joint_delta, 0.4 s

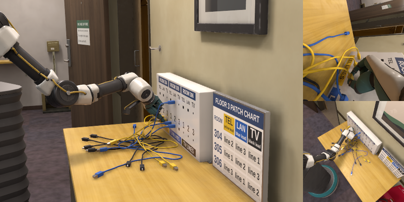R joints 35 14 63 39 -51 -91, 673 -322 72, 59 -31 -74, 47 88 0, 1, tips 17 36 124, 18 59 125, 7 45 63, -10 43 56, -22 42 51. Torso joints 444. Base. Camera -588 -1554 496, 68 70 -19, 71 -70 -2

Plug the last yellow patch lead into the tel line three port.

R497496508485490528506t500496500i500503500m500500501r500500500l501500501 B500500500
